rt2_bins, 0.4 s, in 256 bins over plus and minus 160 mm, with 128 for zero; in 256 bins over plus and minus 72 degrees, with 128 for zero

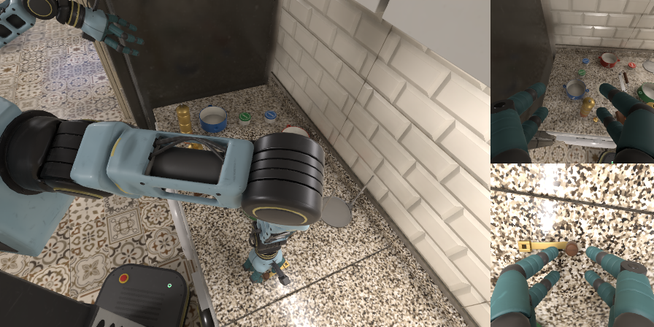R 95 -538 40, -8 -6 -100, -63 78 0, 34, tips 19 -25 131, 19 25 131, -19 25 131, -19 -25 131. L 585 -64 412, 46 -67 -58, -82 -57 0, 67, tips 19 42 131, 19 -42 131, -19 -42 131, -19 42 131. Base. Camera -126 -471 813, 61 4 -79, 13 -99 5

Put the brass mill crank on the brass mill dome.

0 128 128 120 128 128 128 177 128 128 128 128 128 128 128 128 128 128 128 128 128 128 128 128 128 128 100 128 128 128 128 128 128 128 128 128 128 128 128 128 128 128
